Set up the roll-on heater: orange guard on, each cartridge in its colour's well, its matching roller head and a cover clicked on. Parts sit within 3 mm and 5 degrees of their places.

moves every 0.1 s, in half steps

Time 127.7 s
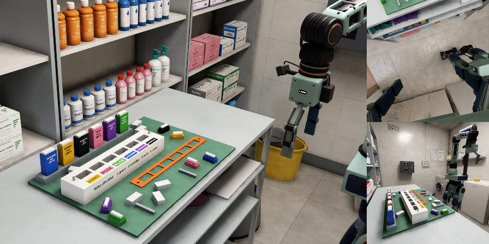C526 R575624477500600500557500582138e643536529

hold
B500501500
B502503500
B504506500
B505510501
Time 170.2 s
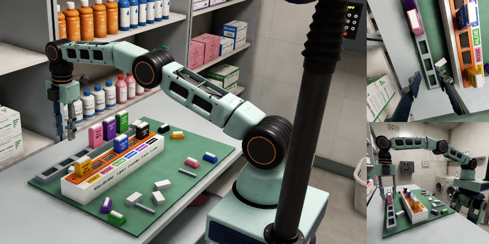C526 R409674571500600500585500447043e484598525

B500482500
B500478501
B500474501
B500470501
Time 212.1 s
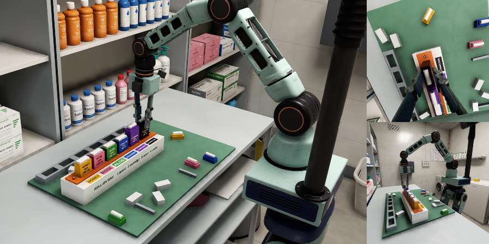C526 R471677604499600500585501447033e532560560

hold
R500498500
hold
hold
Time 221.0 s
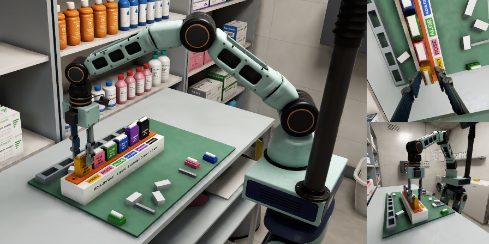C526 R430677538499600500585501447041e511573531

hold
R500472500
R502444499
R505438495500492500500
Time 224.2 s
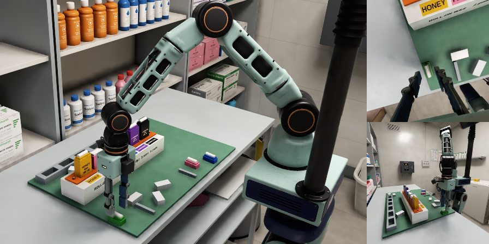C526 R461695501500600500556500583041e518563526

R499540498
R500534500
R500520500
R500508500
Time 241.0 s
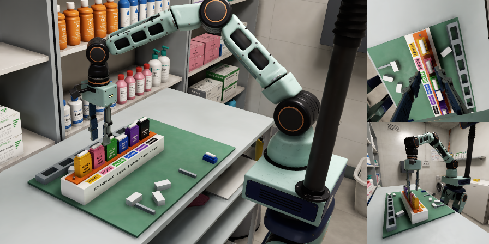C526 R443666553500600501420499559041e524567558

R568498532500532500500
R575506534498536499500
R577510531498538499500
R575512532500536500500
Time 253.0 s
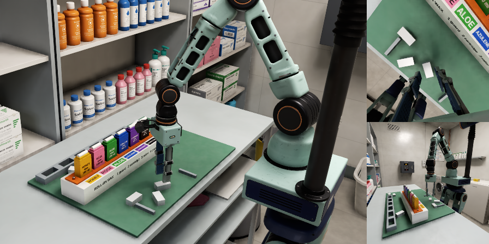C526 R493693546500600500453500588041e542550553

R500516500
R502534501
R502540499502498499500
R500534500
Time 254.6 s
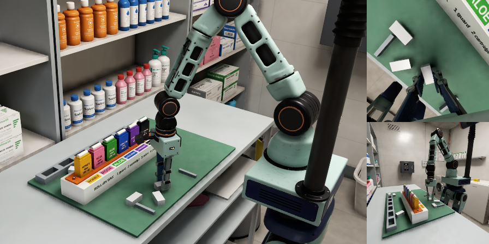C526 R493703546500600500453500588024e534556554

hold
R490476509500496500500
R478450518500490500500e535486522
R465436530500484500500
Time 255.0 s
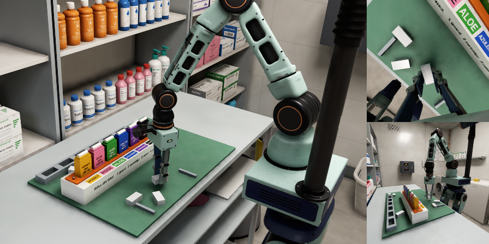C526 R490696549500600501448499586024e538554556

R451432542500480500500
R446432545499478498500
R444434548499476498500
R442438548500476500500
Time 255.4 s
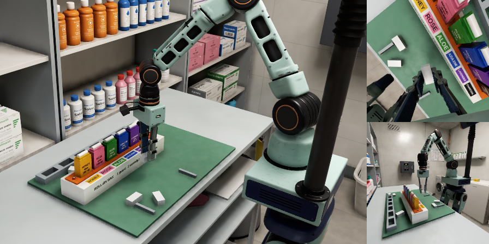C526 R478681559500600500434500575024e544553561

R441438549500478500500
R441440549500478500500
R439442551500478500500
R439450551502478499500
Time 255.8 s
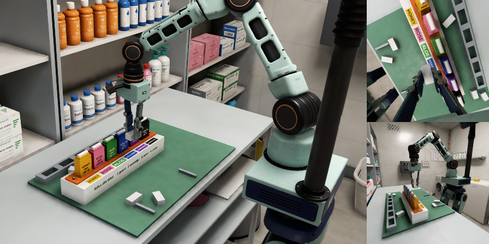C526 R465667570501600500422501563024e543556566

R441460549502480501500
R451480540501484502500
R466500530500488500500
R483508515
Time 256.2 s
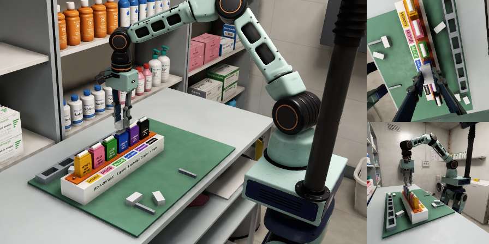C526 R455664578501600500416501554024e537563570

R495504503502498501500
hold
hold
R500508500
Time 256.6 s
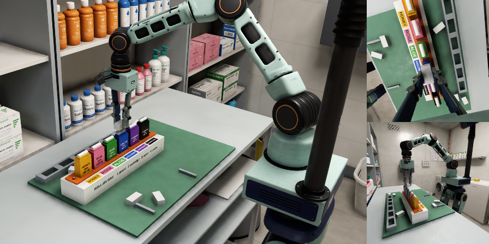C526 R455664578500600501416500554024e537563569

R498518499
R498522499
R500520500
R502518499
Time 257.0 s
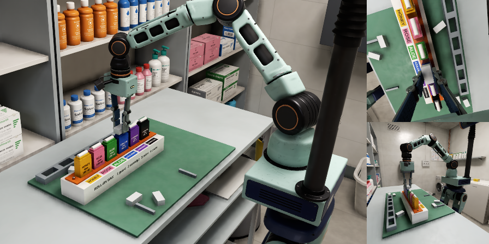C526 R455669577501600501416500554024e535564570

R500518500
R500520500
R500522500
R502528499
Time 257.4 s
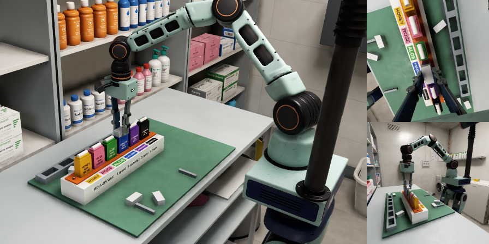C526 R455671577500600501416499554024e535565571

R500538500499498498500
R502538499
R502538499
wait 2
R500524500
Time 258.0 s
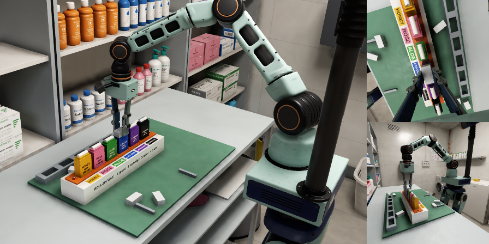C526 R455671577499600501415499553024e534566571

R500512500499500498517
R502510499499500498500
hold
hold
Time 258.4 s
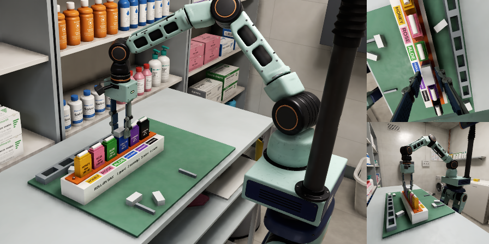C526 R455673577501600500415500553041e534566571

hold
hold
R498472501
R500446500
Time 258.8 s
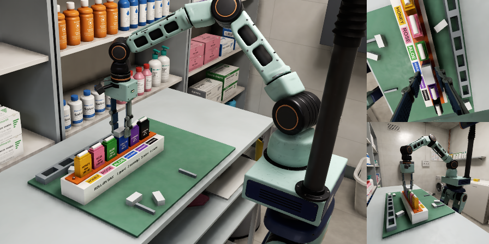C526 R455671577501600500415500553041e535565570

R510442489500494500500e521478494
R519460476500486500500
R530486457500476500500
R542512439500470500500
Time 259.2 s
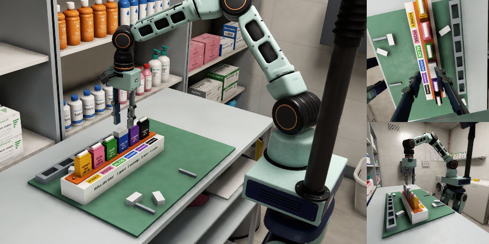C526 R459662572500600501410500544041e540559568

R548530431500466500500
R548536431498464499500
R549540433498464499500
R549542433500466500500
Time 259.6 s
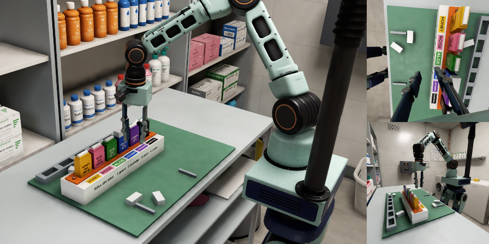C526 R469669557500600500402500519041e545555565

R547542434500466500500
R545544434498466501500
R545546436498466499500
R545548436499464498500
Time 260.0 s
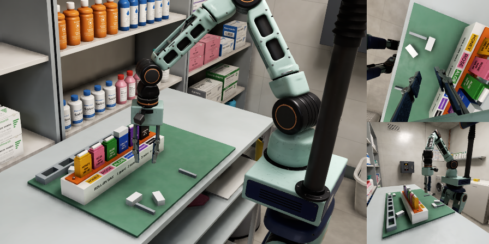C526 R480679543500600500400500493041e545553562

R543550435500464500500
R542552439498466501500
R535548452498470501500
R526542464500476500500e473516499
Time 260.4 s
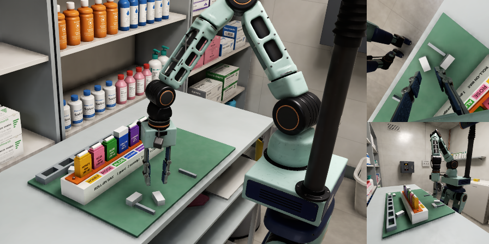C526 R489690531499600500405499468041e540554560

R513526480500488500500e484512502
Re494506502
R502500499
hold
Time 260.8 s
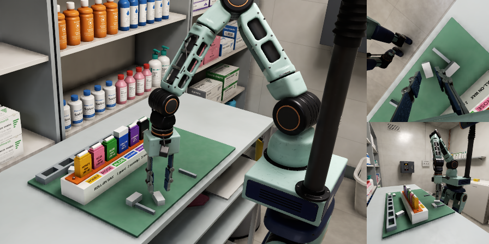C526 R491693528499600500407499463041e538556560

R500502500
R500516500502496499500
R500532500502494499500
R500538500
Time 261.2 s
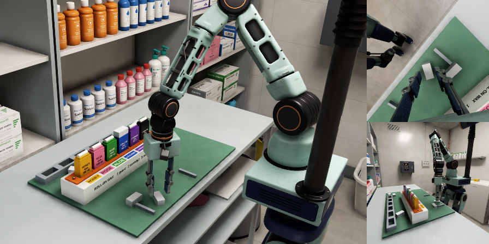C526 R491697528500600501408500461041e535558559

R500534500
R501526502
R500516500
R500508500
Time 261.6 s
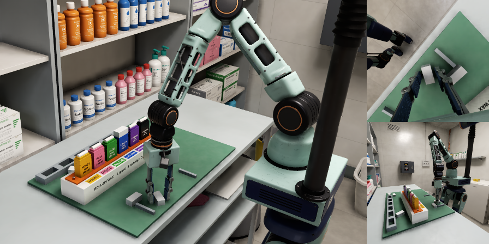C526 R491703528500600501408500460041e531561559

hold
hold
R500500500500500500460
hold
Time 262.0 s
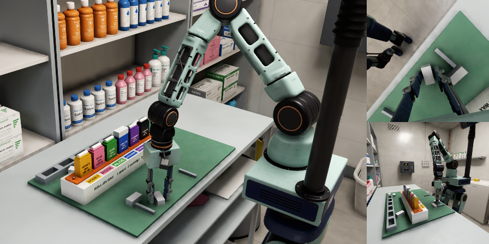C526 R491703528500600501408500461033e531561559

hold
hold
hold
hold
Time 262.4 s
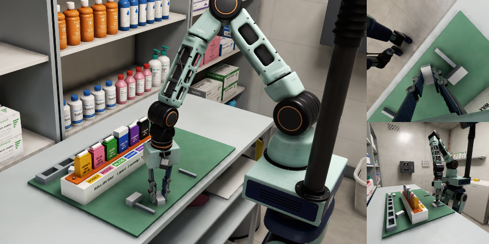C526 R491703528500600501408500461024e531561559

hold
hold
R490474509500510500500
R476450519500520500500
R465442530500526500500
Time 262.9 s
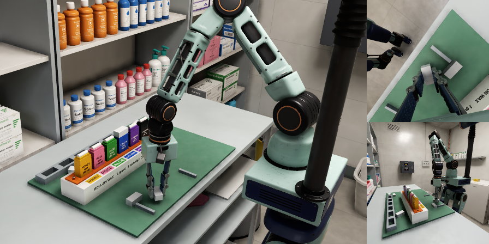C526 R488698530499600501406500467024e534559560

R456442538500532500500
R451442542500536500500
R447444543500536500500
R445448543500534500500
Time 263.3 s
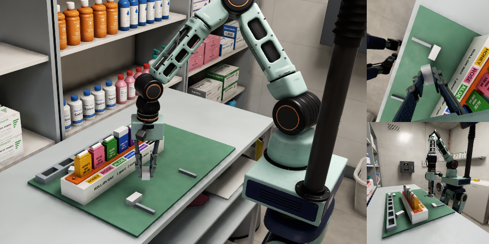C526 R478685538500600501400500493024e539556562

R446450545500534500500
R446452547500534500500
R444452548501536502500
R442456548501534502500
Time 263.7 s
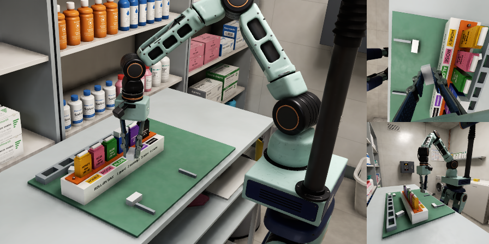C526 R466674549500600500402500519024e539557563

R441460549500534500500
R441466549500534500500
R441470549501534502500
R448478545501530502500
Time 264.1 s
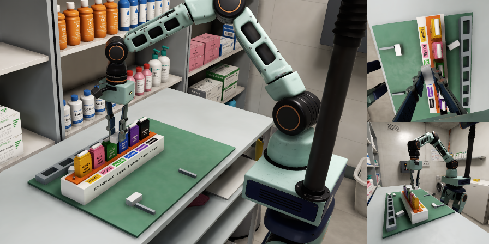C526 R453666559500600500410500544024e534561564

R456486538501524502500
R475496521
R493500506502504499500
hold
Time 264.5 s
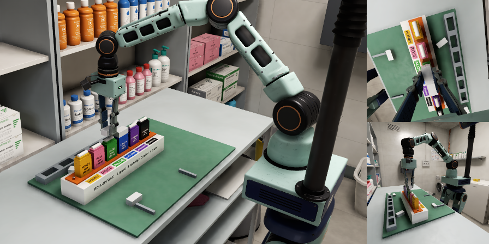C526 R447664564500600500416500553024e530565564

hold
R499510498
R499518498
R499522498
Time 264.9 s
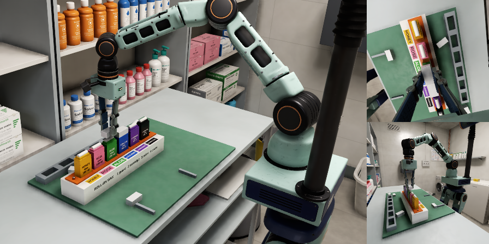C526 R447666564500600500416500554024e529566564

R500520500
R500520500
R500518500
R500520500e497512511
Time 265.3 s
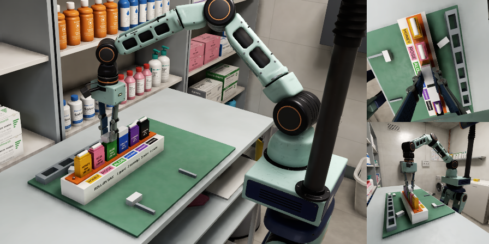C526 R447670564500600500416500554024e528567565

R500520500e497512511
R502524499e494510508
R500532500e493512506
R500536500498500499500e493512506
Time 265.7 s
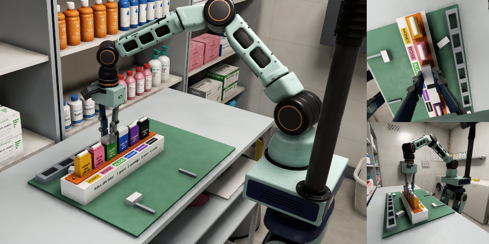C526 R447672564499600501416499554024e527568566

Re495512505
hold
hold
R500522500
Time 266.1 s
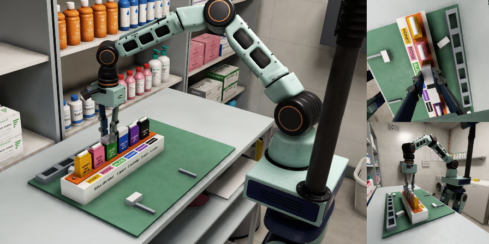C526 R447672564500600501416499554024e527569566

R500512500498500499517
R500510500
hold
hold
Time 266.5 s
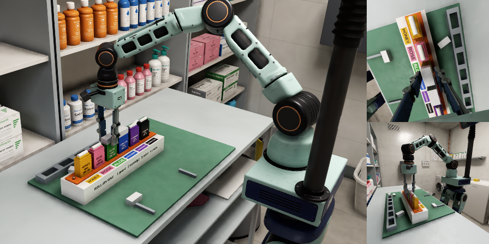C526 R446673564501600500416501554038e527569566

hold
hold
hold
R500470500
